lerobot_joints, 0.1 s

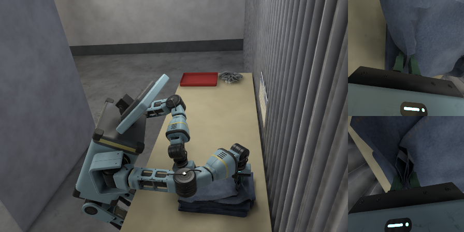R joints 120 22 -90 57 90 -89 -42, 663 -199 89, 2 0 -100, -97 23 -2, 18. L joints 137 -10 -106 95 89 -67 1, 416 -152 87, 25 -12 -96, 93 -24 27, 14. Torso joints 364. Base. Camera 396 -1110 1127, -2 84 -54, 99 -4 -10
{"right_j1.pos": 120.4, "right_j2.pos": 22.0, "right_j3.pos": -90.3, "right_j4.pos": 56.9, "right_j5.pos": 89.6, "right_j6.pos": -89.4, "right_j7.pos": -41.7, "right_grip.pos": 16, "left_j1.pos": 136.7, "left_j2.pos": -9.8, "left_j3.pos": -105.7, "left_j4.pos": 94.5, "left_j5.pos": 88.9, "left_j6.pos": -67.2, "left_j7.pos": 0.6, "left_grip.pos": 12, "t1.pos": 364.4, "forward.pos": 0.0, "left.pos": 0.0, "turn_left.pos": 0.0}

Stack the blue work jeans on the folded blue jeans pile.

{"right_j1.pos": 120.5, "right_j2.pos": 21.6, "right_j3.pos": -90.3, "right_j4.pos": 55.9, "right_j5.pos": 89.6, "right_j6.pos": -89.7, "right_j7.pos": -41.7, "right_grip.pos": 53, "left_j1.pos": 136.6, "left_j2.pos": -9.9, "left_j3.pos": -104.5, "left_j4.pos": 93.1, "left_j5.pos": 92.0, "left_j6.pos": -69.2, "left_j7.pos": -1.9, "left_grip.pos": 46, "t1.pos": 364.3, "forward.pos": 0.0, "left.pos": 0.0, "turn_left.pos": 0.0}
